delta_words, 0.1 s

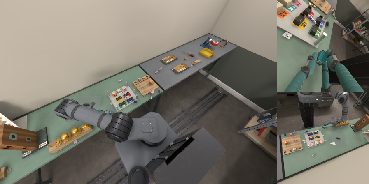R -251 825 335, 77 57 29, 57 -82 11, 32. Base. Camera 879, 0 82 57, 100 0 0

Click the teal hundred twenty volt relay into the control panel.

R left 4 up 29 away 16 tipaway 8 cw 13 tipleft 4 close 32 B500500500
